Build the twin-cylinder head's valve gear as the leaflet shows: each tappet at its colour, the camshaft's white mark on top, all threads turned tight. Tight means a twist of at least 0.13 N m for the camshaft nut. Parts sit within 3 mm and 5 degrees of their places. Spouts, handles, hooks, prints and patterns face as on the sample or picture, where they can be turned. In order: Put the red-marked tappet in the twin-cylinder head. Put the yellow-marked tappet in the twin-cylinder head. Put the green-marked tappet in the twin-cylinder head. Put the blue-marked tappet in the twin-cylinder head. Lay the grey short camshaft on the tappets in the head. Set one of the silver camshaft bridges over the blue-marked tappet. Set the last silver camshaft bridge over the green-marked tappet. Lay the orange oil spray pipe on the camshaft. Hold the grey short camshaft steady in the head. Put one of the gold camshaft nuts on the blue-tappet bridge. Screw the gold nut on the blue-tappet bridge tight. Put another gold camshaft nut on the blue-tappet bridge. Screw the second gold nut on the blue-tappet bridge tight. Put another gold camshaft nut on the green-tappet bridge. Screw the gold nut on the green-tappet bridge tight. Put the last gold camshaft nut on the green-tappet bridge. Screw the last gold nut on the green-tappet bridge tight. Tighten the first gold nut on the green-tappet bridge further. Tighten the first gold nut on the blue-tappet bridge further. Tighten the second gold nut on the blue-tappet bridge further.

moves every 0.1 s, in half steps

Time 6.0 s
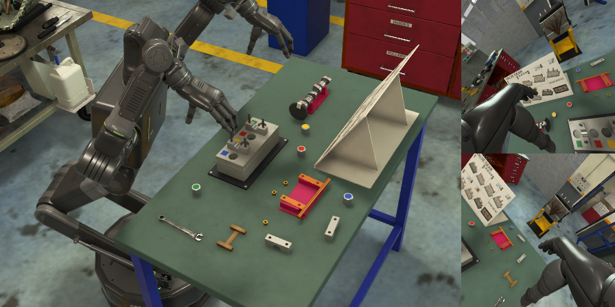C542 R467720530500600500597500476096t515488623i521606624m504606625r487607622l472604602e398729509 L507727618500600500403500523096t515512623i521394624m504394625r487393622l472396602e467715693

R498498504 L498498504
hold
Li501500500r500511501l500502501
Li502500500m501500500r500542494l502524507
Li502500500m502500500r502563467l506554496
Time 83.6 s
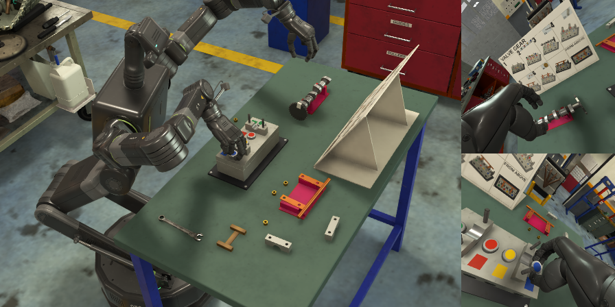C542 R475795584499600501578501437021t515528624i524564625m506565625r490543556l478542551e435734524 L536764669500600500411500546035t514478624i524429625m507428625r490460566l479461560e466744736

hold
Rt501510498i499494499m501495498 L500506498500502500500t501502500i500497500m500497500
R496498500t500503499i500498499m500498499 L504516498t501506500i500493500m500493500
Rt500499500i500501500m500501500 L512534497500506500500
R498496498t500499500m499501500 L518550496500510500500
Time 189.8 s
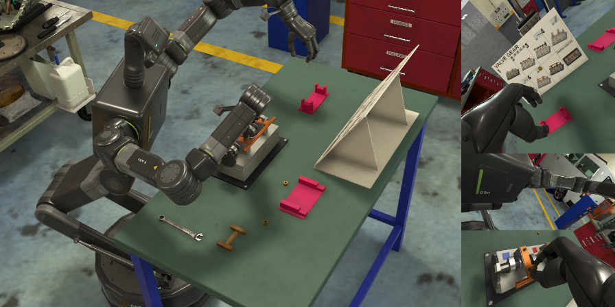C542 R486778588499600500479500598001t516535624i516557626m507545563r490543556l478542551e441759518 L536764669500600500418500558046t514484625i524424625m506423625r490460566l479461559e466744736

hold
hold
R498498500
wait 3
R498500498
R498502498
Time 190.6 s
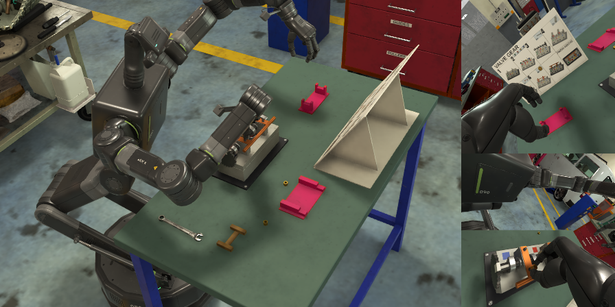C542 R486778588499600500479500598001t516535624i516557626m507545563r490543556l478542551e441759517 L536764669500600500418500558046t514484625i524424625m506423625r490460566l479461559e466744736

R498502498
R498504500
R498506500
R496506500
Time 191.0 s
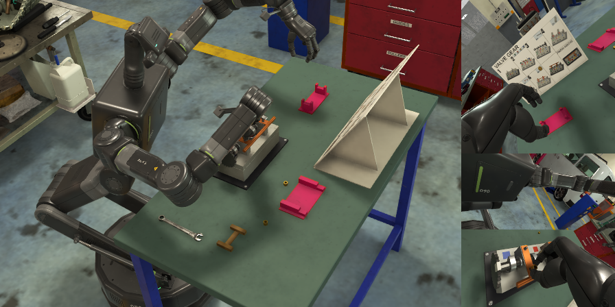C542 R486780588499600500479500598001t516535624i516557626m507545563r490543556l478542551e441760517 L536764669500600500418500558046t514484625i524424625m506423625r490460566l479461559e466744736

R496504498
R498502498
R498500500
hold
hold
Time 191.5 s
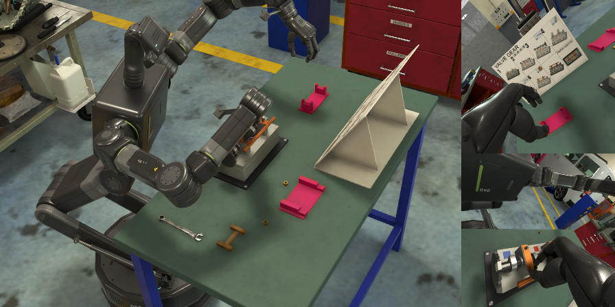C542 R486780588499600500479500598001t516535624i516557626m507545563r490543556l478542551e441760517 L536764669500600500418500558046t514484625i524424625m506423625r490460566l479461559e466744736

R496500500t502514495i501486495
R496502500500502498500t502515495i502485495
R496502498500510498500
R498500498498520500500
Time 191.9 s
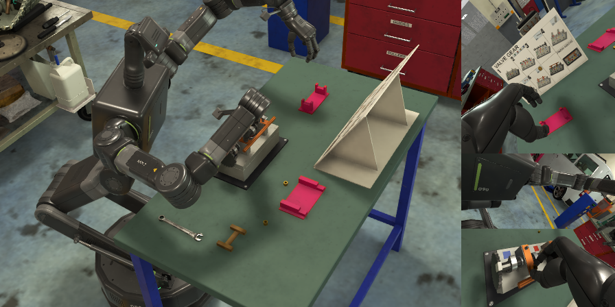C542 R485781588500600500482500598001t516535624i516557626m507545563r490543556l478542551e440761516 L536764669500600500418500558046t514484625i524424625m506423625r490460566l479461559e466744736

R498502500498542500500
R498502498500566500500
R496500498500588500500e441476461
R496500498500602500500
